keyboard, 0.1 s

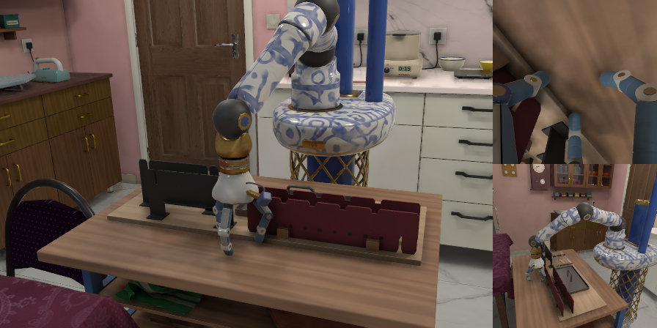R -35 463 904, 0 100 0, -99 0 -15, 70, tips 0 -43 146, 37 21 146, -37 21 146. Base. Camera 482, -1 32 95, 100 4 0

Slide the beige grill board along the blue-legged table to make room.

> d4 w11
